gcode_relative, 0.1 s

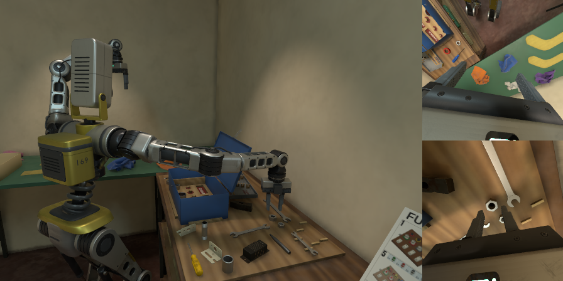R 332 -694 69, 0 0 -100, 41 -91 0, 38. L 360 183 536, 0 0 -100, 0 100 0, 110. Base. Camera -601 -870 549, 87 44 -22, 45 -89 2

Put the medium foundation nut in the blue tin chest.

T1 G91 G1 X-0.5 Y0.6 Z-4.0
